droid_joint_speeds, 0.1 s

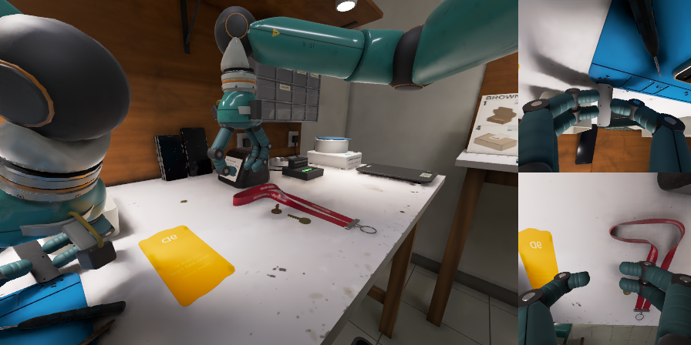R joints 90 72 -51 112 -92 98 -44, 488 -232 838, 1 -3 -100, 25 -97 3, 35, tips 0 -27 129, 12 26 130, -12 26 130. L joints 126 31 -105 115 -115 91 -123, 475 52 771, 51 33 -79, -52 85 1, 13, tips 0 15 130, 12 -14 131, -12 -14 131. Torso joints 361. Base. Head -34 14. Camera 169 -53 932, 80 -55 -25, -57 -82 0

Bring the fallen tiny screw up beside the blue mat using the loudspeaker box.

[0.00, 0.00, 0.00, 0.00, 0.00, 0.00, 0.00, 0.72, 0.000, 0.000, 0.000, 0.000, 0.000, 0.000, 0.000, 0.000, 0.000, 0.13, 0.06, 0.11, 0.07, 0.16, 0.07, -0.05, 0.92, 0.000, 0.000, 0.000, 0.000, 0.000, 0.000, 0.000, 0.000, 0.000, 0.000, 0.000, 0.000, 0.00, 0.00, 0.00]
